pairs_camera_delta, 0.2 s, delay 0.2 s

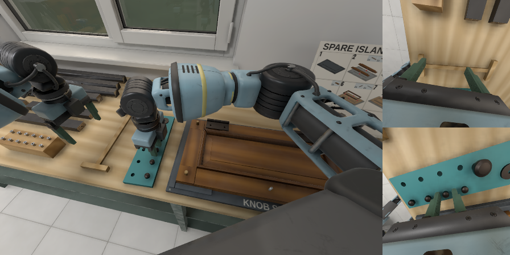R -117 69 478, -1 66 75, 20 -74 65, 28. L -339 1 458, 0 66 75, 31 -72 62, 95. Base. Head -17 49. Camera 438, 0 -66 -75

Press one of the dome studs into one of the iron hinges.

R: position x=+0 y=-1 z=-1 grip=-28 | L: position x=+0 y=+0 z=+0 | base forward=+0 left=+0 turn_left=+0.0
